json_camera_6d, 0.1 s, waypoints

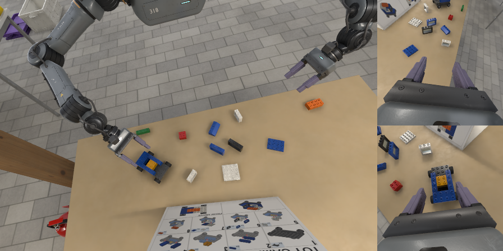R -195 120 769, 69 62 37, -53 78 -33, 75. L 403 -166 721, -64 58 50, -34 -80 49, 65. Camera 785, -15 -47 -87
{"right": {"position": [-0.195, 0.120, 0.769], "rotation": [0.495, -0.033, -0.868, -0.528, 0.782, -0.330], "gripper": 0.075}, "left": {"position": [0.403, -0.166, 0.721], "rotation": [-0.691, -0.139, -0.710, -0.345, -0.799, 0.492], "gripper": 0.065}}

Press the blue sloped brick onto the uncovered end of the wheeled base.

{"right": {"position": [-0.152, 0.080, 0.753], "rotation": [0.496, -0.032, -0.868, -0.527, 0.783, -0.330], "gripper": 0.078}, "left": {"position": [0.403, -0.166, 0.721], "rotation": [-0.690, -0.131, -0.712, -0.354, -0.797, 0.490], "gripper": 0.065}}
